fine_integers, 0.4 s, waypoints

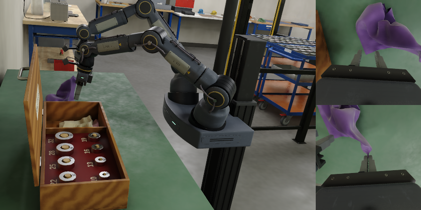R 559 -300 102, 0 0 -100, 26 -97 -1, 2. L 593 -149 61, 21 -3 -98, -13 -99 0, 40. Base. Camera 713 1295 616, -32 -88 -37, -95 29 12
55854,-30041,10197,-31095,-4134,66,240,59273,-14876,6095,31037,-2052,3274,3962,0,0,0

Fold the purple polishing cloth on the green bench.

55852,-30041,10199,-31097,-4117,67,292,59830,-16031,3474,31276,2513,3343,3962,2,-2,0
